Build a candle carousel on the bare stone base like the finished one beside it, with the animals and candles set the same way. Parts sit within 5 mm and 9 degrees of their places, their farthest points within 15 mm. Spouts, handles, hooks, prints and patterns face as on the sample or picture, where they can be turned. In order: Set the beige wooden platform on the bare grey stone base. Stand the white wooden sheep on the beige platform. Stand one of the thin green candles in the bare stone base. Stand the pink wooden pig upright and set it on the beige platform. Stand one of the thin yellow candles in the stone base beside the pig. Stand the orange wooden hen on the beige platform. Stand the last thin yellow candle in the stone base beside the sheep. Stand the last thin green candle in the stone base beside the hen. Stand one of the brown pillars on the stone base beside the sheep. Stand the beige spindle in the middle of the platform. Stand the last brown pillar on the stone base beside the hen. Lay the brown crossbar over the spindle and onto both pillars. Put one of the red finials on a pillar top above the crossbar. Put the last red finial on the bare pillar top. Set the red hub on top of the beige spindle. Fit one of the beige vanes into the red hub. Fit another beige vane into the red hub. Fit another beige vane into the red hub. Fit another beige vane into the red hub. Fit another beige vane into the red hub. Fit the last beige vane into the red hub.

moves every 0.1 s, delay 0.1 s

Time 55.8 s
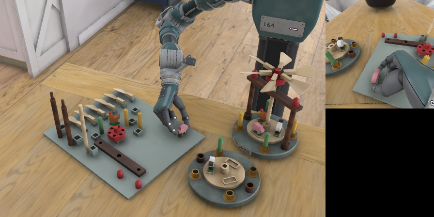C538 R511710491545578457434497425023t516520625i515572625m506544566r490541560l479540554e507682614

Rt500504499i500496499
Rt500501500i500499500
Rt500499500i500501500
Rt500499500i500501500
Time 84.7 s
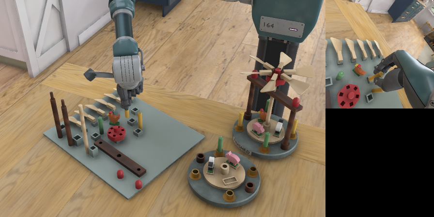C538 R469693502500600500493500600004t515537624i524556626m506556625r490540561l479540555e472615549

R533467481500490500500
R540475477500489500500r500501497l500500498
R543481475500489500500
R544486475500489500500
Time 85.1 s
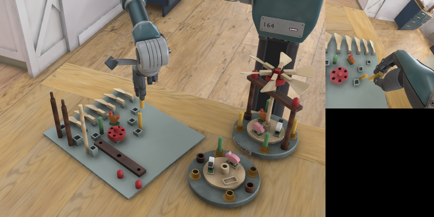C538 R484679493500600500477500597004t515537624i524556626m506556625r490540558l479540553e475607544

R545489474499490499500r500501499l500501499e518488468
R546492474499490499500
R547494474500489500500e526486464
R547498474500489500500t501512496r499501499l500501499e531484463
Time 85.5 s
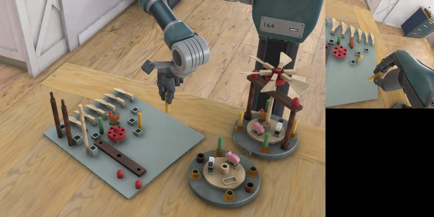C538 R503674481501600499462501592004t515537624i524556626m506556625r490541557l478541552e483602530

R546499473499489500500e531489465
R546501473499489499500e530497467
R546503474500489499500e532501468
R546506473499489500500
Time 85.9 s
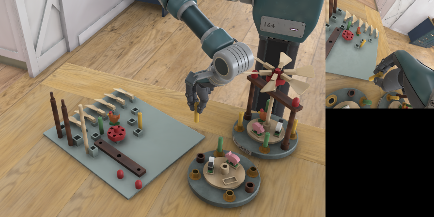C538 R523674469501600499447501585004t514537624i524556626m506556625r490542556l478542551e496598513

R546508473499489500500
R545511474499489499500
R544515475500490499500
R543520476499490499500
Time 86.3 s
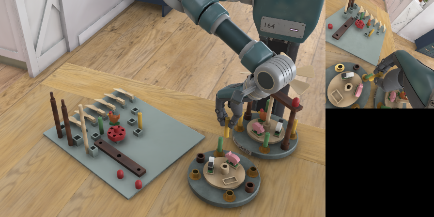C538 R542678457502600499434502575004t514537624i524556626m506556625r490542556l478542551e512602500

R540525477499489500500
R531529482499490500500e525531484
R522530488499492500500e514537489
R510525494499494499500e503532495
